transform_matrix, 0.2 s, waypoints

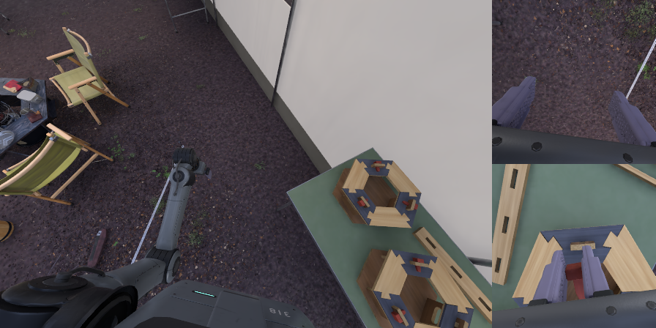R 47 -801 1034, -10 -23 -97, -93 37 1, 23. L 410 284 876, 0 0 -100, 0 100 0, 94. Base. Camera 214 11 1656, 35 7 -93, 19 -98 0
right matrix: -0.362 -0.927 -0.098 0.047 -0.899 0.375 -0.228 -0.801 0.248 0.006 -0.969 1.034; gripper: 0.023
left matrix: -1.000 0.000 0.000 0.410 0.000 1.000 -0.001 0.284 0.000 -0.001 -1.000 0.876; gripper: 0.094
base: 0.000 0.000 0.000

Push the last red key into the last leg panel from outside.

right matrix: -0.431 -0.895 -0.114 0.018 -0.865 0.446 -0.228 -0.837 0.255 0.001 -0.967 1.011; gripper: 0.000
left matrix: -1.000 0.001 0.000 0.410 0.001 1.000 0.000 0.284 0.000 0.000 -1.000 0.876
